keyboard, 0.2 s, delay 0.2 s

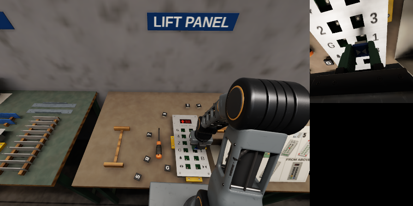R 220 667 335, 0 100 1, 100 0 -6, 29. Base. Camera 758, 0 72 70, 100 0 0

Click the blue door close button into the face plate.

> x29 B -40 0 0.1
